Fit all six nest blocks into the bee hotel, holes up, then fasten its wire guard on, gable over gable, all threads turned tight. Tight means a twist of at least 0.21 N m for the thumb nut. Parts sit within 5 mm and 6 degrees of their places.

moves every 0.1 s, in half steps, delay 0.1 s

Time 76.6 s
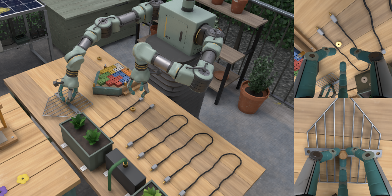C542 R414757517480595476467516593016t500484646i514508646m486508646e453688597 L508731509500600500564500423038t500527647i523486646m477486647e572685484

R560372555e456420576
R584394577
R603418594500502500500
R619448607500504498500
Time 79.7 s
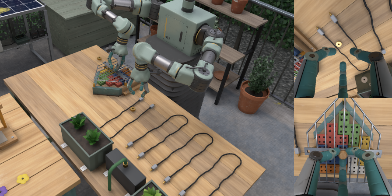C542 R473740567480596479473515595016t500484646i514508646m486508646e439672632 L508731509500600500564500423038t500527647i523486646m477486647e572685484

R502512502
R502512502
R502510502i490492494m510494495
R502508502
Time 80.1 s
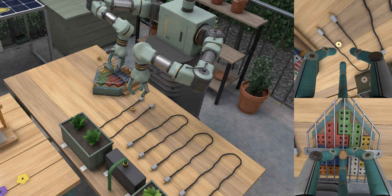C542 R473742567480596479473515595016t500484646i514508646m486508646e439674631 L508731509500600500564500423038t500527647i523486646m477486647e572685484

hold
hold
hold
R502496500
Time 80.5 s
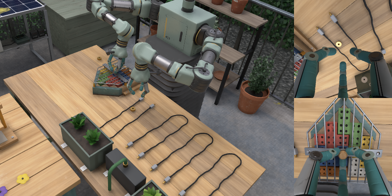C542 R473743567480596479473515595016t500484646i514508646m486508646e439674631 L508731509500600500564500423038t500527647i523486646m477486647e572685484

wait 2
R502502500
R502510502t500506498i492494496m507495497
Rt500502499i497498499m502498499
R502506502t500499500i501500500m499500500
Rt500498500i502501500m498501500
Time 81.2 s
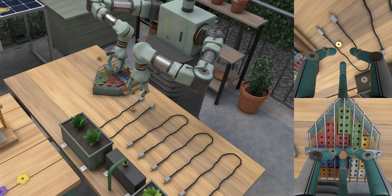C542 R473745567480596479473515595018t500483647i514508647m485508647e439676631 L508731509500600500564500423038t500527647i523486646m477486647e572685484

Rt500497500i503502500m498502500
Rt500496499i504502499m497502499
Rt500495500i505503500m496503500
Rm496503500
